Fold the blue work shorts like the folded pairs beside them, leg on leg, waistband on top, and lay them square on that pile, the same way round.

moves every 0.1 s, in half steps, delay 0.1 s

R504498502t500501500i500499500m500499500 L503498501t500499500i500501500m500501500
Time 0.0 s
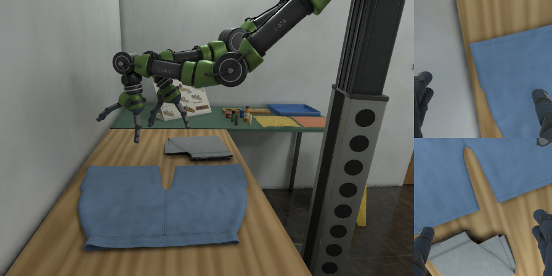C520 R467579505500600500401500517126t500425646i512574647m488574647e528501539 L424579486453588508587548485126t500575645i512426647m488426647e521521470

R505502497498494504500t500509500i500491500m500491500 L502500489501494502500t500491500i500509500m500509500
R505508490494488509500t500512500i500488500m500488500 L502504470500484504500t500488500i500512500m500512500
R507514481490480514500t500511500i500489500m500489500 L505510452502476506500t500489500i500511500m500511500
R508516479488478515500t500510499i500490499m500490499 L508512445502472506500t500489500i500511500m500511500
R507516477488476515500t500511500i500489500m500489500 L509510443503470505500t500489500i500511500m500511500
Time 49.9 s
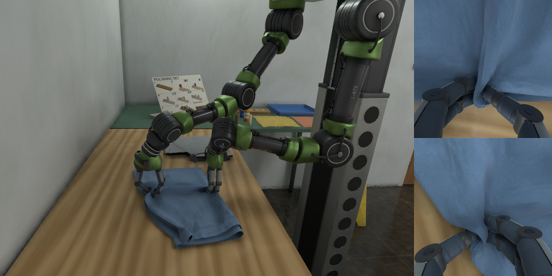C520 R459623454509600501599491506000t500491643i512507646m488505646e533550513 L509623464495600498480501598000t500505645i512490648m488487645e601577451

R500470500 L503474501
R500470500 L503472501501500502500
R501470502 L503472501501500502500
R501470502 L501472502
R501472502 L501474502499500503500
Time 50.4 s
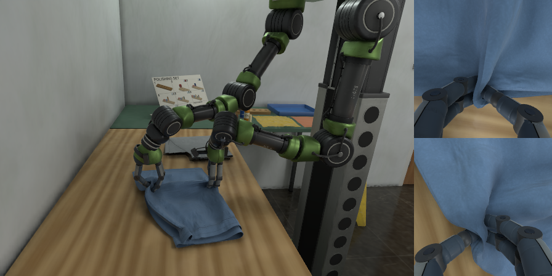C520 R459617453508600501599492506000t500491643i512507646m488504646e534551514 L509617464493600499480499598000t500505645i512490648m488487645e601577451

R500474500 L501476502
R500476500 L503478501501500502500
R500478500 L503482501501500502500
R499484503 L501484502
R499490503
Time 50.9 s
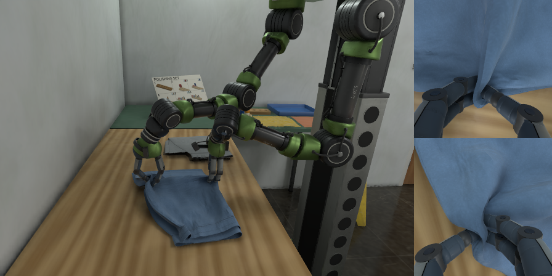C520 R459612453508600501599492506000t500491643i512507646m488504646e534551514 L509612463492600499479499598000t500505645i512490648m488487645e601577451

hold
hold
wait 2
R503492498 L503494498501500502500
R503486493 L504488495
R504480491 L505482492501500502500
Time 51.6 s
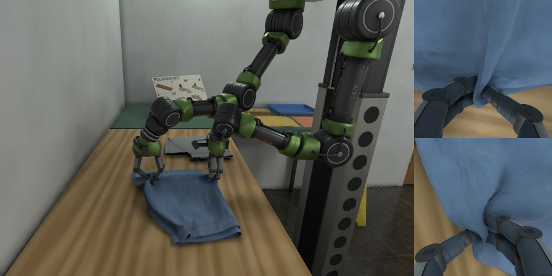C520 R458611453509600501599491506000t500491643i512507646m488504646e534551514 L509611463491600500480498598000t500505645i512490648m488487645e601577451

R504480491499500498500 L504480491502500503500
R502478489 L504478488
R502476489 L504476488502500503500
R503472486500502500500 L506474487502500503500
R503470486502502499500 L506472487503500505500
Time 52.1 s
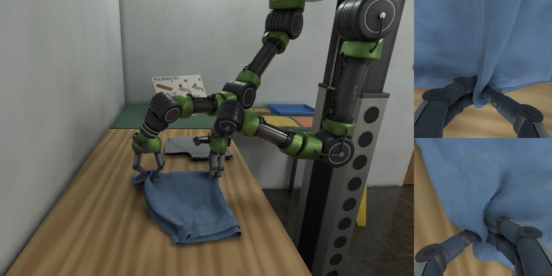C520 R459606450509600501599491506000t500491643i512507646m488504646e533549512 L509606461489599501480496598000t500505645i512490648m488487645e601577451

R504468483 L506470484
R504468483 L505468482502500503500
R503466482499502498500 L505468482503500505500
R504468483 L505468482503500505500
R504466483 L506470484503500505500
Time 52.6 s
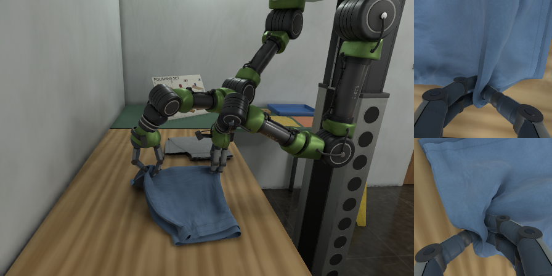C520 R459600446511599501599489505000t500491643i512507646m488504646e531545508 L510600457485599504480493598000t500505645i512490648m488487645e602577451

R505468485500502500500 L505470485
R503470486 L506472487502500503500
R501474487 L504474488502500503500
R502476489502500499500 L504476488502500503500
R504478491 L504478491502500503500
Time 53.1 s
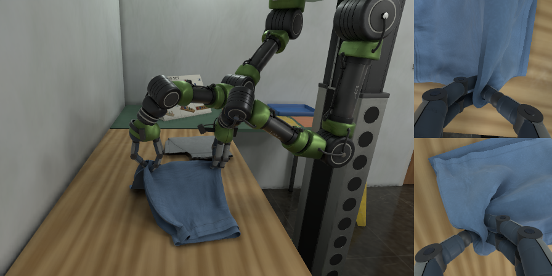C520 R460593442511599501599489503000t500491643i512507646m488504646e530541505 L511594453482598506480490598000t500505645i512490648m488488645e601577450

R502478492499500498500 L504480491
R502480492 L503482493501500502500
hold
R503494501500500500500 L503494501
hold
